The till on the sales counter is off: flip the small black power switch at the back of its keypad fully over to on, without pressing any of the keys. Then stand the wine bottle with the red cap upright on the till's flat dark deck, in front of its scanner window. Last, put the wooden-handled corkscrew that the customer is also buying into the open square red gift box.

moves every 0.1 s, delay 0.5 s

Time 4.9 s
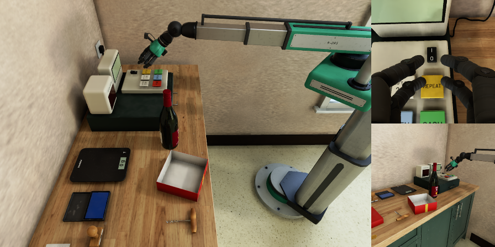C544 R447656524429571498497500600022t518481647i518519647m482519647r482481647e515612523

R471501498500500499500t500505500i500495500m500495500r500505500
R468502498500500498500t500506500i500495500m500495500r500505500
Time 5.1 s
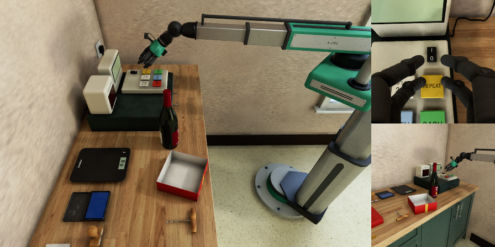C544 R447656524429571498497500600022t518481647i518519647m482519647r482481647e515612523

R469505498500500497500t500506500i500495500m500495500r500505500
R478511498500500492500t500505500i500495500m500495500r500505500
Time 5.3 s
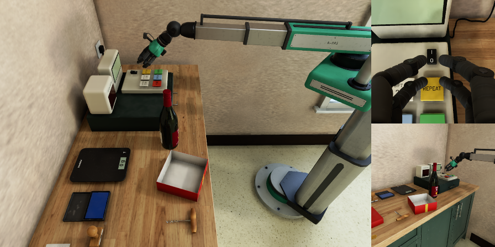C544 R444656524429571498497500600013t518486647i518515647m482515647r482485647e512612522

R487516499501500488500i500495500m500494500r500506500
R494515500501500488500t500507497i500491496m500491496r500509496
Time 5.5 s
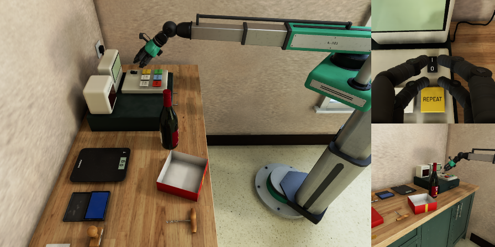C544 R437656523430571498497500600006t518489647i518512647m482512647r482488647e505612522

R497512500500500490500t500509495i500487494m500488494r500512494
R498509500500500492500t500504498i500494498m500495498r500505498
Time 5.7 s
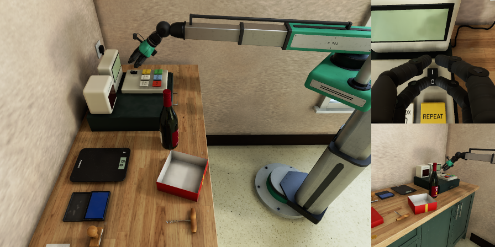C544 R432657523431572498497500600002t518492647i518510647m482510647r482490647e501612522

R499507500500500493500t500504498i500494498m500495498r500505498
R499505500500500496500
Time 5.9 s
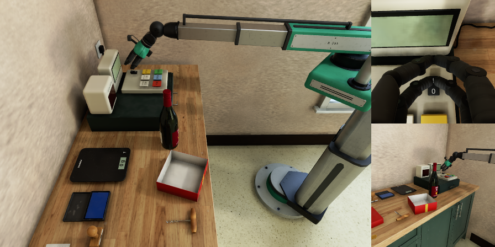C544 R428660523436577498497500600000t518494647i518508647m482508647r482492647e494612522

Rt500504498i500494497m500496498r500504498
hold
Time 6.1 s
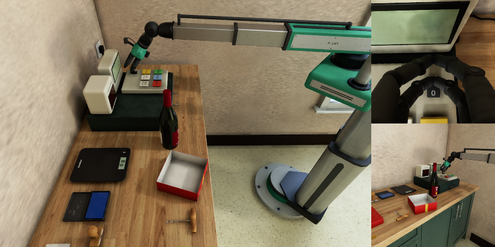C544 R427663523443582498497500600000t518495647i518507647m482506647r482494647e488612521

R501504501500500499500i500495497
R501503501t500503499i500496498m500497500r500503500
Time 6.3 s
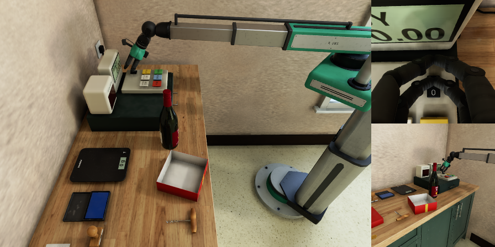C544 R427664523448585498497500600000t518495647i518507647m482506646r482494646e484612521

R502500501500500503500t500489502i500510502m500511504r500489504
R503495501500500507500t500466504i500536504m500537505r500462505
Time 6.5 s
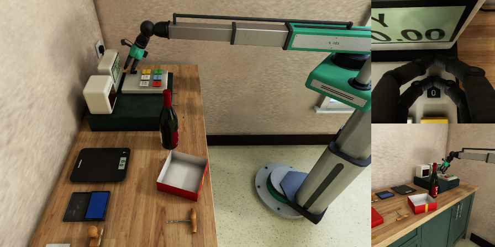C544 R426665523450586498497500600000t518495647i518507647m482506646r482494646e482612521

R506487501500500512500t500446500i500553500m500555502r500444502
R509480500499500516500i500545497m500551498r500449499
R517476500499500518500t500474496i500526496m500528496
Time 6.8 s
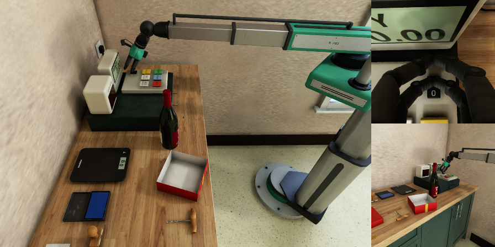C544 R426665523450586498497500600000t518495647i518507647m482506645r482494645e481612521

R525475497499500517500r500490498
R533480485500499513500r500497499
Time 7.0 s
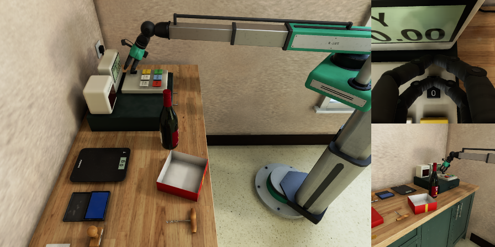C544 R427664523447585498497500600006t518489648i518511648m482508646r482492646e483612521

R538487472500498508500
R537491464500497505500m500499500
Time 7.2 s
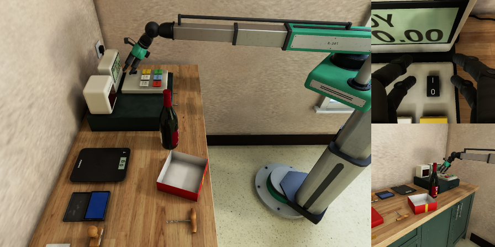C544 R428661523439579498497500600076t518453650i518545650m482545650r482455650e488612521

R535493462500497504500t500501500r500501500
R534495459499497503500
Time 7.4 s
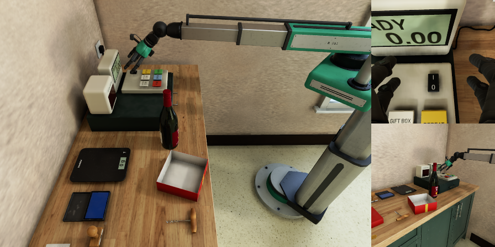C544 R432656523429571498497500600105t518439647i518560647m482562647r482438647e497612522

R533496459499497502500
R532496459500497502500
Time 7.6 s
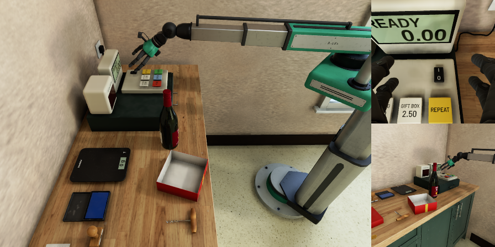C544 R439652518423564497496500600108t518437647i518562647m482563647r482437647e509612519

R532496458500497503500
R533495459500497503500
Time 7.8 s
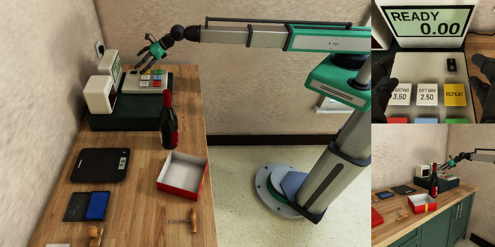C544 R448650510421561495494500600109t518437647i518562647m482562647r482437647e519612513

R533495460499497503500
R533495460499496503500
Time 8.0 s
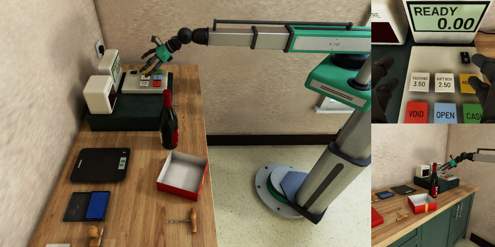C544 R455649501420560493492500600108t518438647i518562647m482562647r482438647e527612506

R533495459499496503500
R533495460499497503500
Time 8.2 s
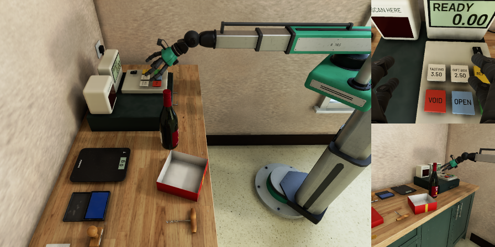C544 R462648492419558492489500599108t518438647i518562647m482562647r482438647e535612499

R533494460499497503500
R534494460499497503500
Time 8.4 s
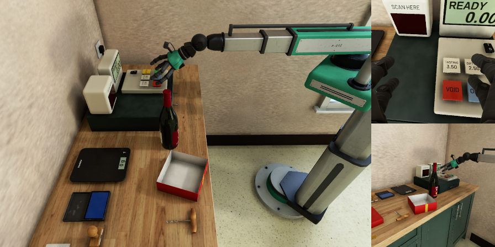C544 R471646480418556489487500599108t518438647i518562647m482562647r482438647e547612489

R534493460499497504500
R534493460499496504500
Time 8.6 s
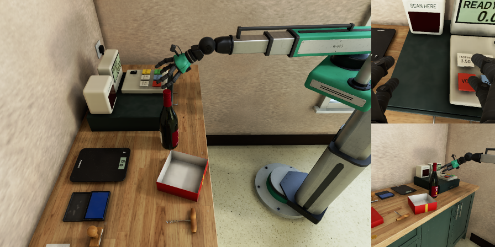C544 R477646473417554487484500599108t518438647i518562647m482562647r482438647e551612486

R534494460499496503500
R533494462499497503500
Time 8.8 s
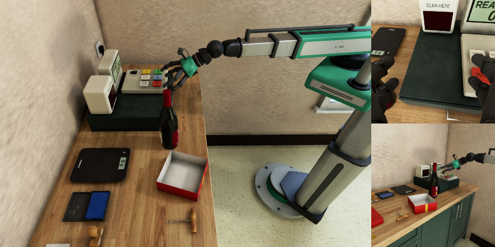C544 R486644462416552485482500598108t518438647i518562647m482562647r482438647e562612476

R531493464499497504500
R525494471499497503500
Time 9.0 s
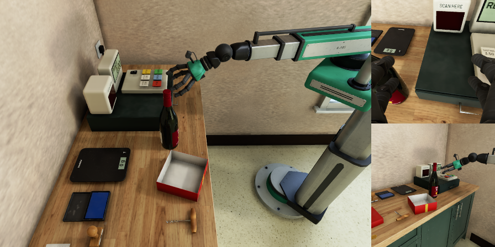C544 R494642453415549483480500598108t518438647i518562647m482562647r482438647e570612470

R518496479499498502500
R510498488
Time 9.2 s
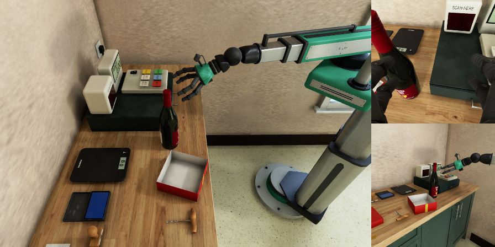C544 R499641446414547480478500597108t518438647i518562647m482562647r482438647e574612467

hold
hold
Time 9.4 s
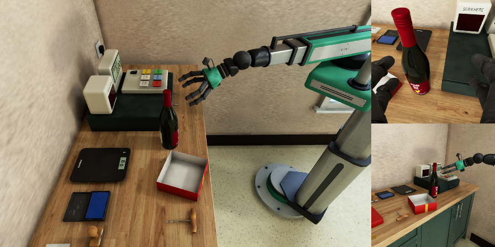C544 R506640438413545478476500597108t518438647i518562647m482562647r482438647e582612461

hold
hold
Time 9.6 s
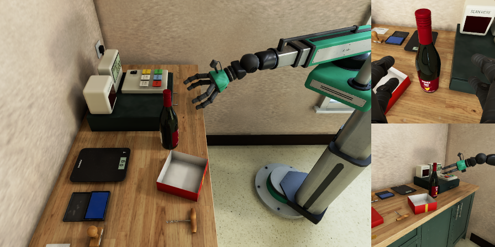C544 R512639432413543476474500597108t518438647i518562647m482562647r482438647e587612457

R500503500e500503500
R500509500e500509500
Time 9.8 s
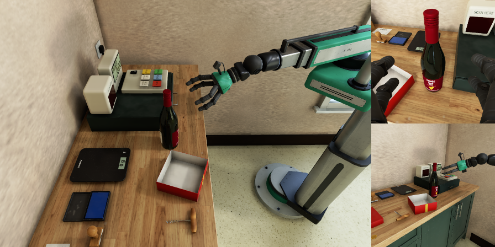C544 R513638430413542476474500596108t518438647i518562647m482562647r482438647e590612455

R500517500e500516500
R500523500e499521500
R500528500e498522500
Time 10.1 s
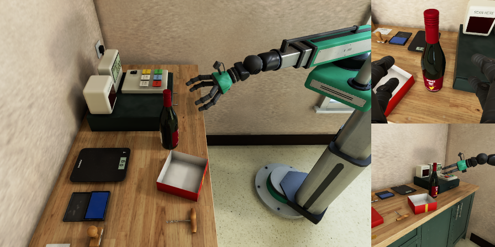C544 R513638430413542476474500596108t518438647i518562647m482562647r482438647e590612455

R500528500e498522499
R500526500e499522500
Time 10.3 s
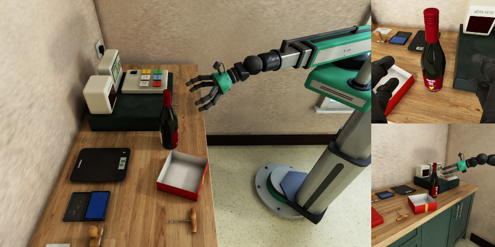C544 R513640430413542476474500596108t518438647i518562647m482562647r482438647e590614455

R500524500e500521500
R500524500e500521500
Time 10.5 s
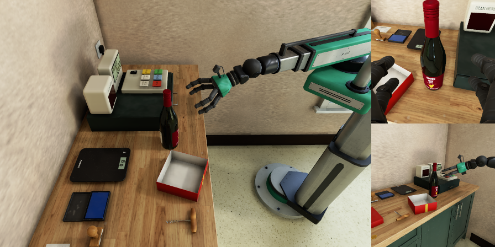C544 R513643430413542476474500596108t518438647i518562647m482562647r482438647e590616455

R500525500e500521500
R500524500e500521500
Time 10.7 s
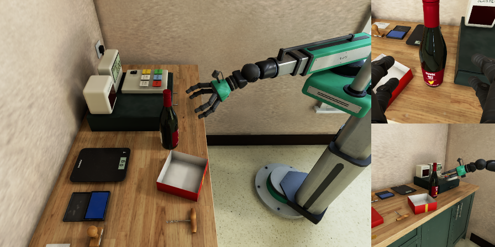C544 R513649430413544476474500596108t518438647i518562647m482562647r482438647e590621455

R500524500e500522500
R500522500e500521500
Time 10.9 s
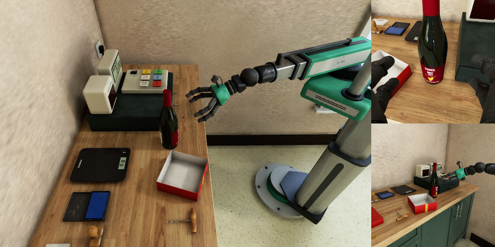C544 R513654430413544476474500596108t518438647i518562647m482562647r482438647e589626454

R500518500e501521500
R500512500e501515500
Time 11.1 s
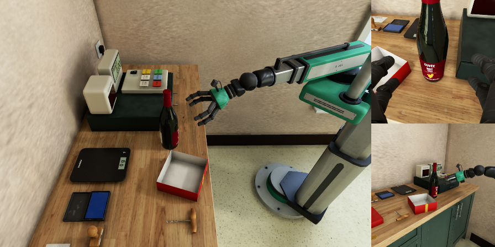C544 R513659430413544476474500596108t518438647i518562647m482562647r482438647e589631454

hold
hold
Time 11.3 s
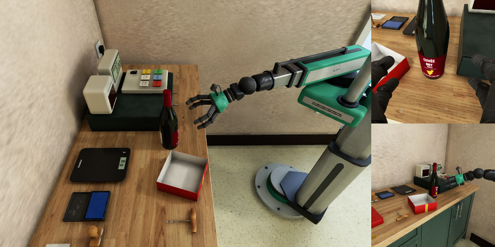C544 R513664430413544476474500596108t518438647i518562647m482562647r482438647e589636454

R492499497
R482500495
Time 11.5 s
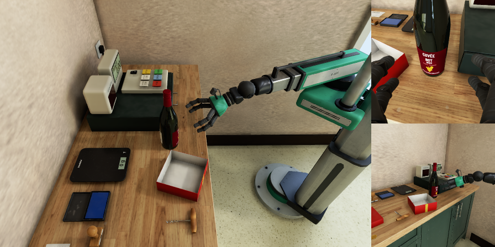C544 R513669430413543476474500596108t518438647i518562647m482562647r482438647e590641455

R472501492
R467500491
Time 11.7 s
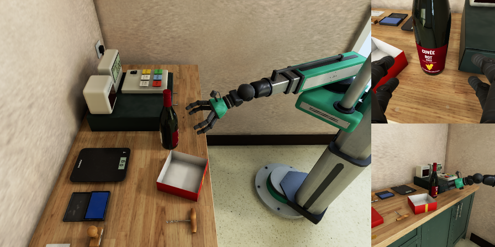C544 R513671430413542476474500596108t518438647i518562647m482562647r482438647e590645455

R466500491
R469500492
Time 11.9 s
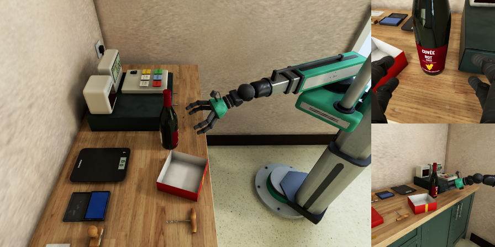C544 R513671430413542476474500596108t518438647i518562647m482562647r482438647e590645455

R475500493
R480500494
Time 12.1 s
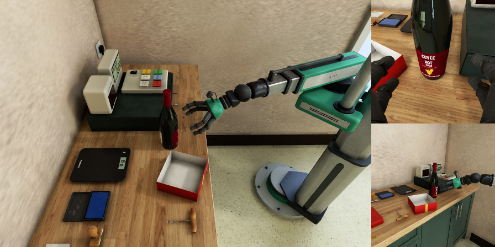C544 R508671428413542476474500596108t518438647i518562647m482562647r482438647e586645453

R484500495
R487500496
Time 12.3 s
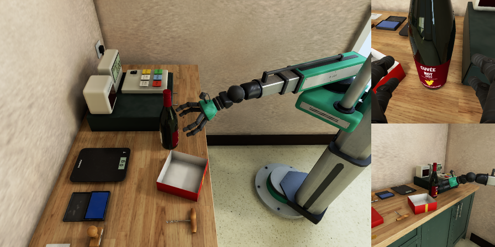C544 R500671426413542476474500596108t518438647i518562647m482562647r482438647e579645451

R492500498
hold
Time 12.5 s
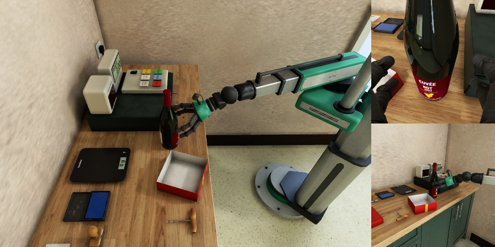C544 R494671425413542476474500596108t518438647i518562647m482562647r482438647e572645449

hold
hold
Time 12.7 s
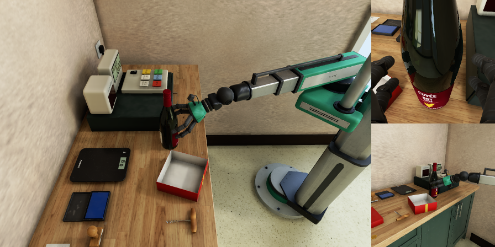C544 R490671423413542476474500596108t518438647i518562647m482562647r482438647e567645448

Rt500504500i500497500m500496500r500504500
Ri500496500m500495500r500505500
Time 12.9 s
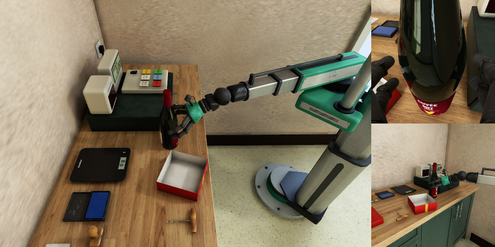C544 R487671422413543476474500596108t518438647i518562647m482562647r482438647e564645447

Rt500504500i500496500m500495500r500505500
Ri500496500m500495500r500505500
Rt500502500i500496500m500495500r500505500
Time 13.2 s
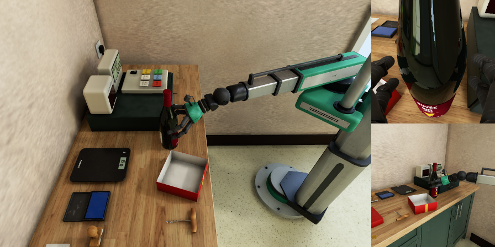C544 R487671422413542476474500596108t518438647i518562647m482562647r482438647e564645447

Rt500502500i500496500m500495500r500505500
Rt500503500i500496500m500495500r500505500
Rt500503500i500496500m500495500r500505500
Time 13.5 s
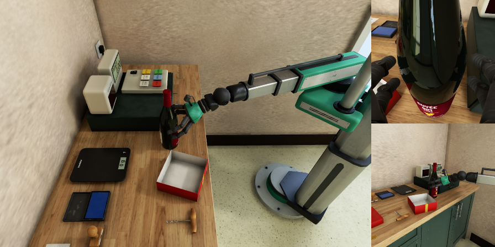C544 R487671422413542476474500596103t518441647i518560647m482559647r482441647e564645447

Rt500504500i500496500m500495500r500505500
Rt500504500i500495500m500495500r500505500
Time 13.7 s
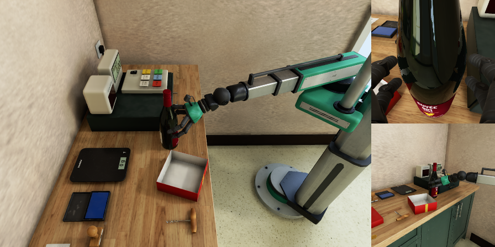C544 R487671422413542476474500596099t518443647i518558647m482556647r482443647e564645447

Rt500504500i500495500m500495500r500505500
Rt500504500i500495500m500495500r500505500
